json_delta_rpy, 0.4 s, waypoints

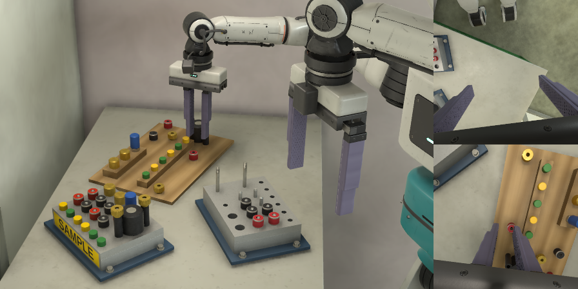R 356 -607 95, 3 4 -100, 69 -73 -1, 28. L 437 57 344, 0 0 -100, 0 100 0, 128. Base. Camera 946 826 894, -36 -80 -47, -91 40 1

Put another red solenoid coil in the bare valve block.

{"right": {"position": {"x": 0.5, "y": -22.5, "z": -42.3}, "rotation": {"roll": -2.0, "pitch": 1.6, "yaw": -3.1}}, "left": {"position": {"x": 0.0, "y": 0.0, "z": -0.1}}}
